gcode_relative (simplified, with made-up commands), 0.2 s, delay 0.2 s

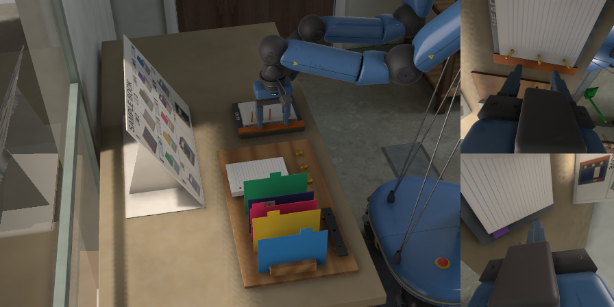R 616 -112 50, 65 5 -76, 76 0 65, 0. L 614 42 50, 0 -3 -100, -100 0 0, 60. Base. Camera 877 1413 1109, -8 -76 -64, -99 14 -5

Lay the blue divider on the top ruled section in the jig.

T1 G91 G1 X-5.5 Y-21.9 Z23.4
T2 G91 G1 X-10.1 Y29.8 Z15.5 A-4.6 B-4.2 C5.1 S23.0
